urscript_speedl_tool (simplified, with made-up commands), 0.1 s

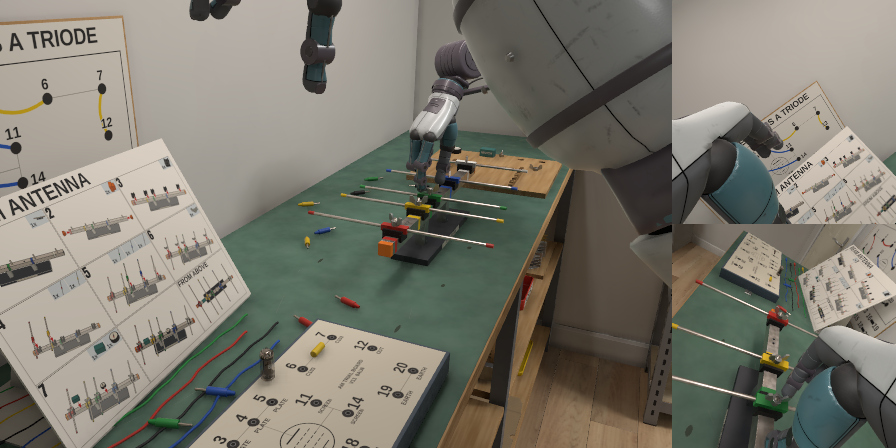R 193 362 1173, 0 100 0, -68 0 -73, 26, tips 21 26 153, 22 91 155, 8 54 93. L -70 45 606, -34 91 25, 72 42 -54, 119, tips 21 14 152, 30 -130 154, 6 -130 154. Base. Camera 498, 0 37 93, 100 0 0

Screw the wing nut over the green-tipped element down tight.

right: speedl(in_tool([0.032, -0.096, 0.001, 0.00, 0.00, 0.00]), a=5)
right: rq_move(201)
right: set_thumb([0.000, 0.000, 0.000])
right: set_index([0.000, 0.000, 0.000])
right: set_middle([0.000, 0.000, 0.000])
left: speedl(in_tool([0.000, 0.000, 0.000, 0.00, 0.00, 0.00]), a=5)
left: rq_move(0)
left: set_thumb([0.000, 0.000, 0.000])
left: set_index([0.000, 0.000, 0.000])
left: set_middle([0.000, 0.000, 0.000])
set_base([0.000, 0.000, 0.00])
